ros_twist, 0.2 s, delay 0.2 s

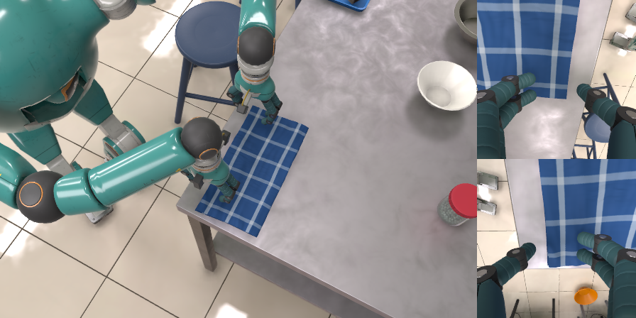R 562 111 802, 1 1 -100, 94 35 2, 50, tips 0 -34 146, 12 33 147, -12 33 147. L 493 312 808, 2 0 -100, -93 -35 -2, 49, tips 0 34 146, 12 -33 147, -12 -33 147. Camera 852 -93 1723, -29 29 -91, 70 72 0

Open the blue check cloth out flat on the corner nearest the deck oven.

right_twist: {linear: {x: 0.017, y: -0.006, z: -0.042}, angular: {x: 0.01, y: -0.01, z: 0.04}}
right_gripper: {position: 0.050}
right_thumb: {thumb_x: 0.000, thumb_y: 0.000, thumb_z: 0.000}
right_index: {index_x: 0.000, index_y: 0.000, index_z: 0.000}
right_middle: {middle_x: 0.000, middle_y: 0.000, middle_z: 0.000}
left_twist: {linear: {x: 0.008, y: -0.010, z: -0.051}, angular: {x: 0.01, y: -0.03, z: 0.03}}
left_gripper: {position: 0.050}
left_thumb: {thumb_x: 0.000, thumb_y: 0.000, thumb_z: 0.000}
left_index: {index_x: 0.000, index_y: 0.000, index_z: 0.000}
left_middle: {middle_x: 0.000, middle_y: 0.000, middle_z: 0.000}
